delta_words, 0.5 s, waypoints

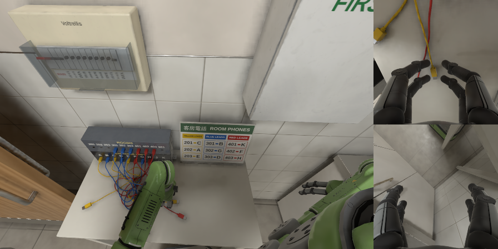R 534 676 191, 0 100 0, -72 0 69, 126, tips 18 -74 147, 18 74 147, -18 74 147, -18 -74 147. L -83 768 240, 0 100 0, 16 0 99, 21, tips 18 19 147, 18 -19 147, -18 -19 147, -18 19 146. Base. Camera 1657, 0 75 66, 100 0 0

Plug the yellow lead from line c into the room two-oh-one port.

R right 0 L right 10 down 28 cw 1 open 1t500500500i500500500m500500500r500500501
